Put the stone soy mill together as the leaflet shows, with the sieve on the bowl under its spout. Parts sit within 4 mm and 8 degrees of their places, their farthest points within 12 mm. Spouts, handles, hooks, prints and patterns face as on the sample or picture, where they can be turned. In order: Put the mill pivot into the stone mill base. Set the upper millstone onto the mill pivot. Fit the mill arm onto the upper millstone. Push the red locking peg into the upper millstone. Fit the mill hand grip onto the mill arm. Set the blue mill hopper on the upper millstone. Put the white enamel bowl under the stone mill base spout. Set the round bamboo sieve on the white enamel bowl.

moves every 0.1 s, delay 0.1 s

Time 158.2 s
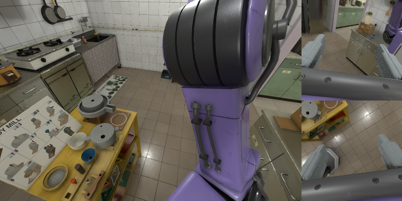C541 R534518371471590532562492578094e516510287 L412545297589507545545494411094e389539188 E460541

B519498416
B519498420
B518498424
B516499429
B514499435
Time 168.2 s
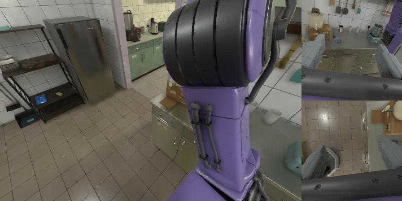C541 R533518371471590532562492578094e518510287 L412545297589507545545494411094e387539192 E460541

B567501516
B562501515
B557501514
B552500513
L501499498 B545500511
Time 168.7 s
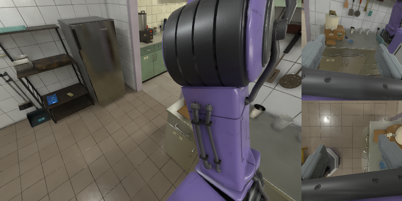C541 R533518371471590532562492578094e518510287 L412545297589507545545494411094e388539192 E460541

B538500509
B531500509
B524500506
B516500504
B508500503
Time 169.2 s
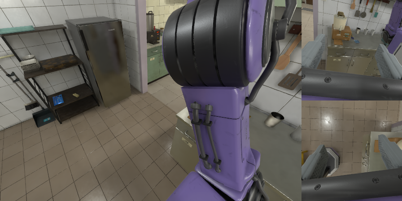C541 R533518371471590532562492578094e518510287 L412545297589507545545494411094e388539192 E460541

B502500504
B500500509
B501500517
B503500525
R496500501 L497501500 B504500531
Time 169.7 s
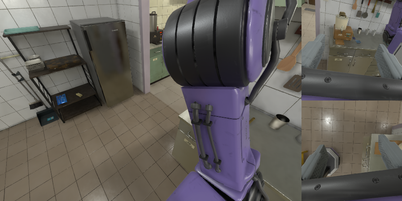C541 R533518371471590532562492578094e517510288 L411544297589507545545495411094e386539193 E460541

B505500537
B506500543
B506500549
B507500555
R499500499 B507500561
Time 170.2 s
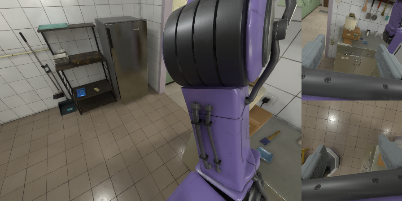C541 R533518371471590532562492578094e517510287 L411544297589507545545495411094e387539192 E460541

R498500500 L499500499 B509500567
B509501571
B510501576
L499500499 B510501579
B510501582
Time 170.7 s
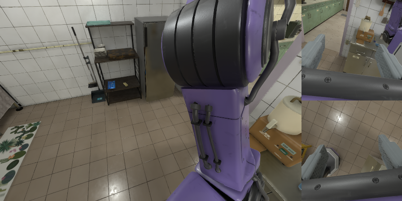C541 R533518371471590532562492578094e517510287 L411544297589507545545494411094e387539192 E460541

B510501585
B511501588
B512501589
B512501590
R499500500 B511501591
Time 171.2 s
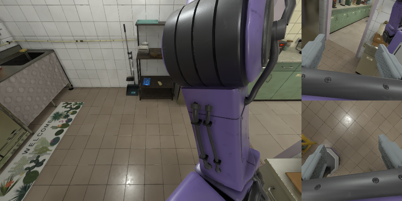C541 R533518371471590532562492578094e520510286 L411544297589507545545495411094e387539195 E460541

B511501591
B511501590
B511501588
B511501586
B511501584
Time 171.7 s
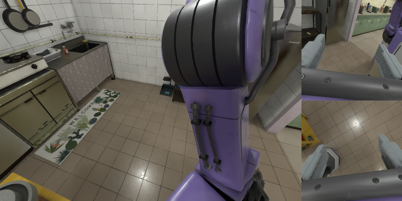C541 R532518371471590532562492578094e517510287 L411544297589507545545495411094e387539192 E460541

B510501581
B509501577
B509501573
B509501569
B508501564
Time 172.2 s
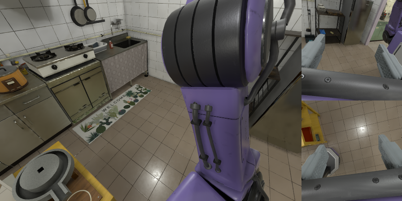C541 R532518371471590532562492578094e517510287 L411544297589507545545495411094e387539192 E460541

R501500500 B507501558
B507501552
B506501545
B505501539
R502500500 L501500501 B504501532
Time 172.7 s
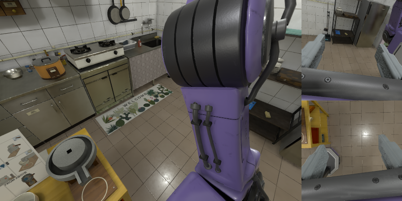C541 R533518371471590532562492578094e517510287 L411544297589507545545494411094e387539192 E460541

B503501526
B502501518
B501501511
R502500500 L502499501
hold
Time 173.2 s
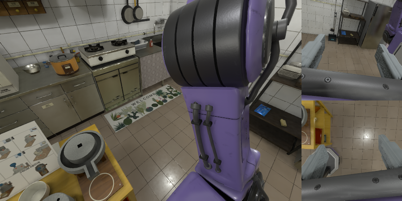C541 R533518371471590532562492578094e518510287 L411545297589507545545495411094e387539192 E460541

hold
hold
hold
B500500500
E511503
E535509
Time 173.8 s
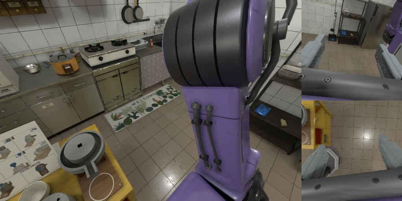C541 R533518371471590532562492578094e518510287 L412544297589507545545495411094e387539192 E460541

E569517
E603526
E629532
E643536
E643536
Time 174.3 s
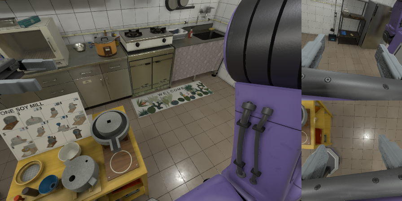C547 R588516346487590541588492546094e539508276 L447542329600507504505495400094e381537243 E484547

E629533
E601526
E565516
hold
hold
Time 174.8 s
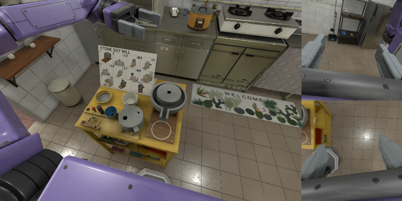C555 R634513286510590542599492493094e557505251 L505540344587507452452495412094e405535305 E515555

hold
hold
hold
hold
R505512491496501503500 L496503505499498497500
R509525481492503506500 L492507510498496494500
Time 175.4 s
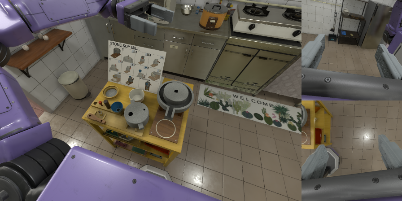C555 R637513279512590541599492489094e558505249 L510540344585507448448495415094e408535310 E518556

R514541468486505510500 L487512517497493491500
R515551458481506513500e518506512 L484516520496491489500
R514560447477506516500e523508515 L483519523496489487500
R511565439474506519500e527511519 L482520523496487485500
R505568433471505522500e530514521 L484519521497485485500
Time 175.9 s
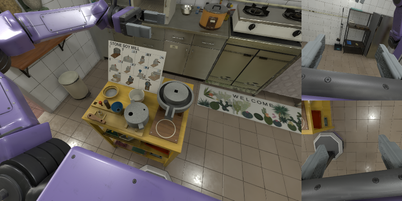C555 R642530266501598522598503483094e562506251 L505545351590494456456497410094e404540310 E518556

R500568429469503524500e533519524 L486516517498484484500
R494566428467501526500e534524528 L490513514500484485500
R490562428466498527500e535530532 L492509511501484485500
R487557431466494529500e535536535 L495506510502483487500
R486552435466490529500 L495504509502483487500
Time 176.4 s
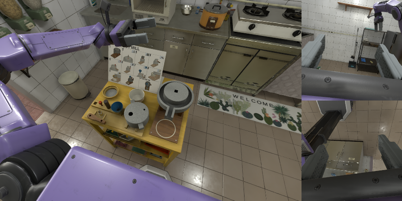C555 R640557237466592479592528474094e577516263 L501550357594473478478503403094e395550308 E518556

R487545439467486530500 L495503509502482489500
R490540444468482530500 L494503509501482489500
R495536450471478531500 L492503510500481491500
R502535457474474532500 L490504511499481492500
R510536467479470533500 L487505513499480493500
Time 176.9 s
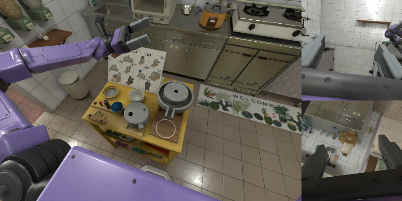C555 R637572218446561441583550476094e585530273 L499551361592461497500506400094e390555305 E518556

R518539477484467533500 L485506514498480495500
R525546490491465533500 L482507515497479496500
R530553502499464533500 L480509516496479498500
R533562515508464533500 L477511516495479500500
R532568525515466532500 L474513516495479502500
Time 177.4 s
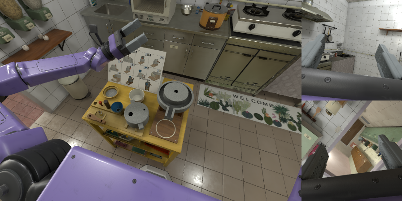C555 R644588211459528413560580497094e590543279 L492554366587456523527502404094e384562299 E518556

R529572534522469531500 L472515515494479503500
R525573541527473529500 L470517514493480504500
R520572547531476528500 L469519513492482506500
R516570552534478527500 L469521511491484507500
R511567555537480525500 L468522509490485508500
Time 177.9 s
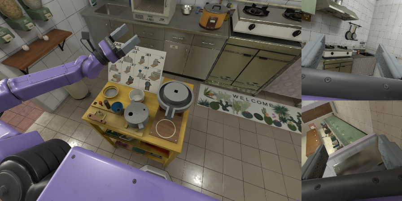C555 R655615225480543412518590540094e595546278 L482560372579463549551496414094e378571290 E518556

R506564557540482524500 L468524507489486508500
R501560559542483522500 L468525504488488509500
R496557561544485521500 L469526502487489509500
R491554563545487519500 L469528500486491509500
R485552566546489517500 L469529499485492509500
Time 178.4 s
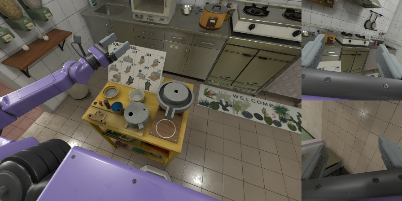C555 R656641248478579443477553582094e607541266 L468570374572482568567490426094e373584275 E518556

R479549571547493514500 L469531497484493509500e498516469
R473546575547496512500 L470532494483494509500e499514470
R468540580547501509500 L471533491481496509500
R465533584546506507500 L473533489480497508500
R464524588544512505500 L476534486478499507500
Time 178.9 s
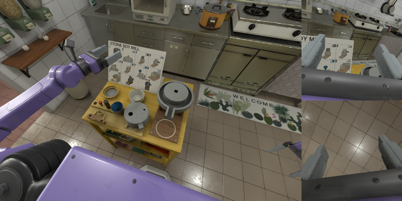C555 R646659276466594495468493595094e618542252 L457583372567506574574483435094e373589263 E518556

R464515590542517503500 L479534484478500507500
R467504590539523503500 L482536482477502507500
R471495588536528503500 L484537481478502507500
R476484583532533505500 L485539480479503508500
R481477575528537507500 L485542479480503509500
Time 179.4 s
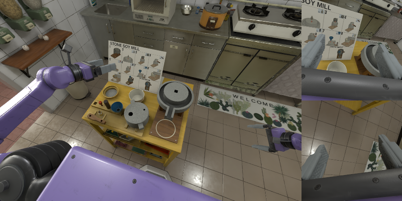C555 R634661310470581550495446584094e626549239 L450596366566533567575472440094e373589256 E518556

R485471565523539510500 L483544479484503511500
R487468554518539512495 L480547479487503513488
R489466543514537515500 L477547478491504514500
R489466532510534517492 L475546478495504516485
R487465524508531519500 L473545477497504516500
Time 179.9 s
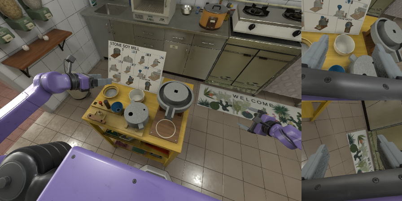C555 R628652331489564576536431563084e631560227 L444612358562552558577473442071e372588252 E518556

R484463519506529521495 L472544476499504517487
R475458516506528524500 L470542474500504517500
R464452515506526528496 L469540474501504517488e504490471
R449446513506522532500 L469538474502504515500
R437442511506517534495 L469537476502504512488
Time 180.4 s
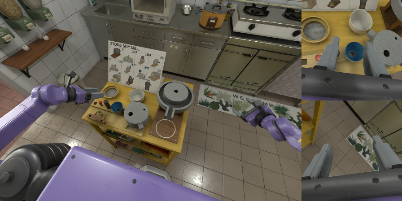C555 R618635338501556583578447534075e633571217 L431630348551566555578492438046e374586240 E518556

R427440506505511534500 L471536479503503508500
R421440500504505533500 L472535483503502505500
R417443494503499531500 L475535486503501502500
R416449488503495528500 L476535489504501499500
R417463485501489523500 L479535491504500498500e507510489
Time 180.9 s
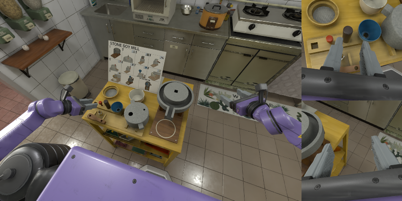C555 R589613339486549586595483525070e633569217 L421643342548567556576500435034e377587231 E518556

R420480482500485518500 L480535493504500497500e504506494
R427502482498481511500 L484533495e500501500
R436519484496480506500 L488531497503500498500e499502504
R448529486496481502500 L492528500e499506506
R460531489496484500500 L496524501e500509506
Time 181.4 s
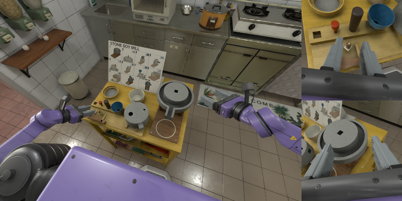C555 R564610333462546580590499543070e633568221 L416654340551563559576500435034e378588230 E518556

R474523492498489500500 L498517501501500499500e500507505
Le500504503
R494506497499497500500
hold
L500500500
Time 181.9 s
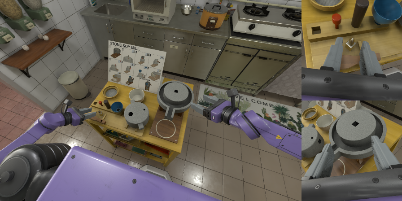C555 R555617331453548574584500554070e632568227 L415660340551562560576500435034e378591231 E518556

hold
hold
L505506505500499500500
L509512509
L513518514
L514521516499499501500
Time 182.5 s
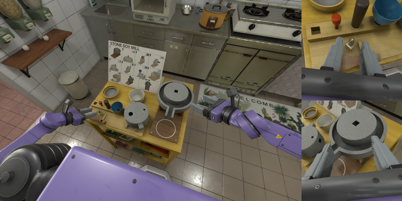C555 R555618331453549573584500554070e632568228 L416662342551562560576500435034e377592235 E518556

L513520515
L511516512
L507511507
hold
hold
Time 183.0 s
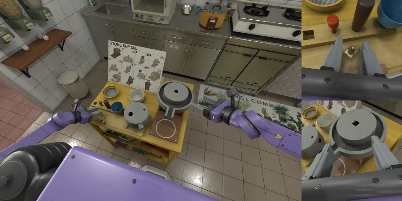C555 R555618330453549573584500554070e632568228 L420668346550563560577500436034e376594241 E518556

hold
hold
L500500500500500500466
hold
hold
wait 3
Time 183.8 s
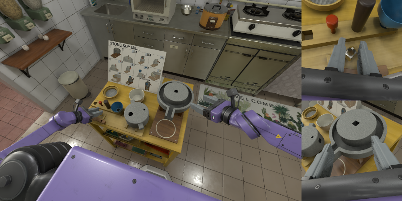C555 R555618331453549573584500554070e632568228 L421668347550563560577500436013e376594242 E518556

hold
hold
hold
hold
L501491500
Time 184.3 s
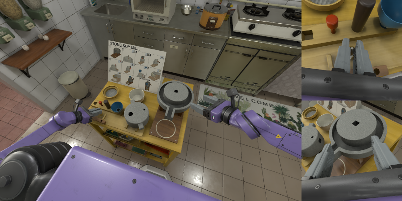C555 R555618330453549573584500554070e632568228 L421668347550563560577500436012e376594242 E518556

L501481500
L505464500500501500500
L511452499500502500500
L525446498501504499500
L540447497500507499500
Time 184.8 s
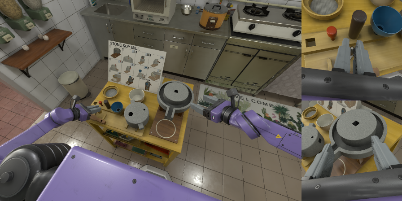C555 R555618331453549573584500554070e632568228 L423656346551563559576500435012e374587240 E518556

L554453499501509499500
L562459502500510500500
L567464505500510500500
L569467508500509500500
L571469509500509500500
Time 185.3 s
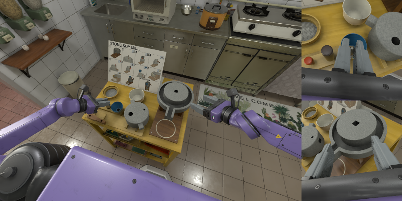C555 R555618331453549573584500554070e632568228 L443641347557563553568500427012e372582246 E518556

L571471511501509499500
L571473511500509499500
L571474512501509499500
L571475513500509500500
L571476513500509500500
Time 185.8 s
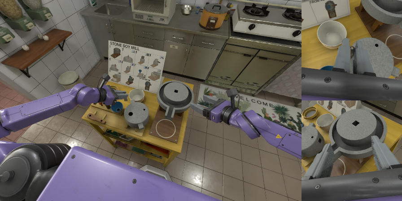C555 R555618330453549574584500554070e632568228 L472630352564562546558500419012e373578276 E518556

L571477514500510500500
L571478514500510500500
L572480514500510500500e544472569
L573482514500510499500
L574485513500510499500
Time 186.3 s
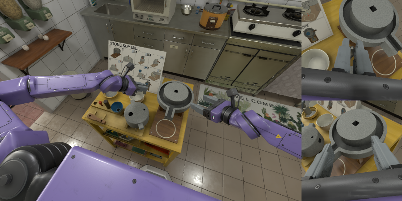C555 R555618330453549574584500554070e632568228 L496623357568563538548500412012e383568299 E518556

L575488513500510499500
L575492513501511499500
L574497513501511499500
L570505513501511499500
L563513511500510500500
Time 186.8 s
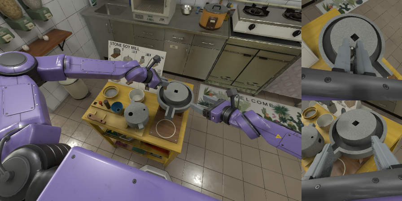C555 R555618330453549573584500554070e632568228 L527620362574562527534500406012e410561322 E518556

L546520509500508500500
L528523506
L512519503
L503511502
hold
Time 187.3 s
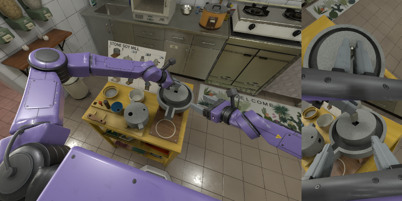C555 R555618330453549573584500554070e632568228 L539626364575562521527500404012e422564327 E518556

hold
hold
L500503500501501500500
L500506500
L500509499502502500500
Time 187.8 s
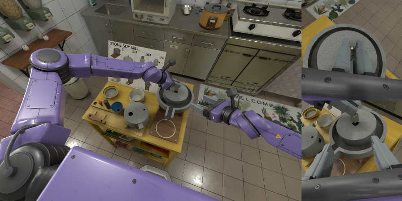C555 R555618330453549573584500554070e632568228 L540628364575562521526501404012e423565328 E518556

L500510499
L500511500
L500510500
L500507500
hold
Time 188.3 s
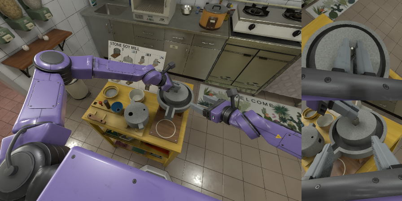C555 R555618331453549573584500554070e632568228 L540631364576562521525502403012e424566328 E518556

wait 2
L500500500
hold
L500501500
L500506500
L500511500
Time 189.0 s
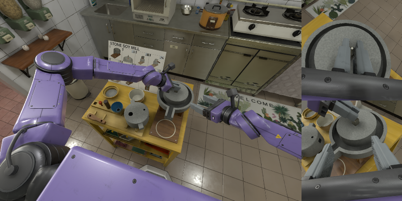C555 R555618330453549573584500554070e632568228 L540632364576562521525502403012e424567328 E518556

L500515500
L500515500
L500511500
L500507500500500500522
hold
